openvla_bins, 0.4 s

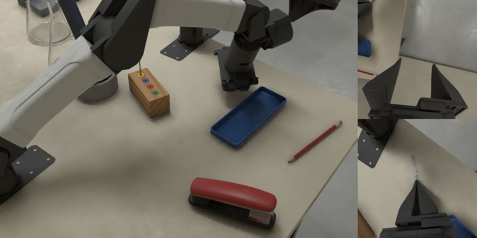R 115 -128 905, -7 35 93, 99 -7 10, 2. L 283 -259 875, 3 70 71, 60 -58 55, 75. Camera 555, 0 -72 -70

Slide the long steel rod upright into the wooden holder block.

124 128 124 125 125 119 0 128 128 128 128 128 128 255
